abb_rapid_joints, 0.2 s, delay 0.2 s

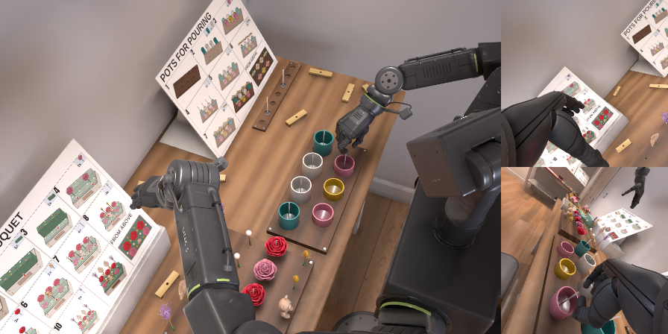R joints 66 112 -86 130 128 -42 -67, 307 -335 890, 6 12 -99, 50 86 13, 7, tips 14 27 91, 14 56 94, 5 36 62, -8 34 55, -18 33 50. L joints 139 35 -120 100 100 -61 51, 541 118 1133, 0 0 -100, -99 17 0, 81, tips 13 10 103, 18 -89 104, 3 -90 105, -11 -90 102, -24 -88 86. Torso joints 656. Base. Camera 148 532 1993, 27 -53 -81, -91 -41 -4
T_ROB_R: MoveAbsJ [66.4,112.3,-86.5,129.9,128.2,-42.4,-66.7], vmax, fine, tool0;
T_ROB_R: g_MoveTo 6.7;
T_ROB_R: Set_thumb [14.4,26.7,90.6];
T_ROB_R: Set_index [14.0,56.0,94.5];
T_ROB_R: Set_middle [4.9,36.0,61.9];
T_ROB_R: Set_ring [-7.9,34.2,55.2];
T_ROB_R: Set_little [-17.7,33.0,50.0];
T_ROB_L: MoveAbsJ [139.5,35.4,-119.8,100.4,100.1,-61.4,51.4], vmax, fine, tool0;
T_ROB_L: g_MoveTo 80.6;
T_ROB_L: Set_thumb [12.7,10.3,103.3];
T_ROB_L: Set_index [17.7,-89.1,104.2];
T_ROB_L: Set_middle [3.3,-89.6,105.2];
T_ROB_L: Set_ring [-10.5,-90.1,102.1];
T_ROB_L: Set_little [-23.7,-87.9,85.7];
Set_torso [656.0];
Set_base [0.0,0.0,0.0];

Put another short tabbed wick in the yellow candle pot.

T_ROB_R: MoveAbsJ [66.8,112.5,-84.9,129.5,128.6,-43.8,-65.4], vmax, fine, tool0;
T_ROB_R: g_MoveTo 6.1;
T_ROB_R: Set_thumb [14.4,25.7,90.6];
T_ROB_R: Set_index [14.6,52.7,91.6];
T_ROB_R: Set_middle [5.6,36.2,61.7];
T_ROB_R: Set_ring [-7.9,34.2,55.3];
T_ROB_R: Set_little [-17.6,33.0,50.1];
T_ROB_L: MoveAbsJ [139.5,35.4,-119.9,100.5,100.1,-61.4,51.5], vmax, fine, tool0;
